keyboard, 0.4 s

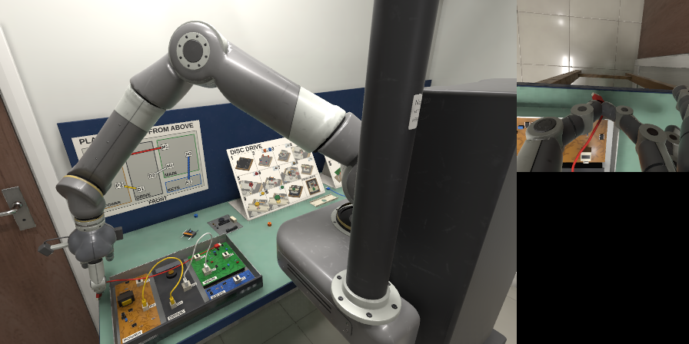R -445 499 518, -14 99 -3, -53 -5 85, 0, tips 0 -12 176, 30 99 175, 0 5 178, -30 102 174. Base. Camera 1380, -2 37 93, 100 5 0

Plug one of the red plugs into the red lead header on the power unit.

> d10 f1 w6 k5 j7 index 0 -4 1
